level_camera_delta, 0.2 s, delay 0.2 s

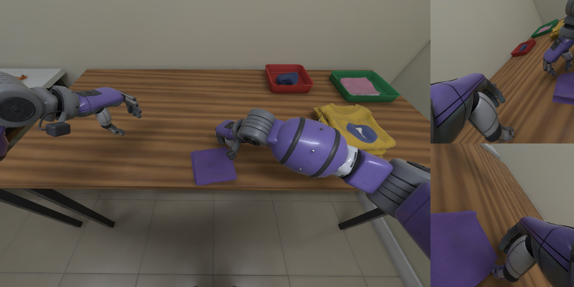R 42 473 365, 10 99 12, -62 -3 78, 31, tips 15 24 124, 21 70 125, 4 70 126, -12 71 122. L -241 328 334, 12 97 19, -49 23 -84, 49, tips 15 -15 124, 21 -79 125, 3 -80 126, -13 -80 122. Base. Head 0 52. Camera 505, 0 78 62, 100 0 0

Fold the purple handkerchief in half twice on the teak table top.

R501505499502494502494t500505499i500498500m500498499r500499500 L500500500500500500501t500500500i500500500m500500500 B500500500 E500500
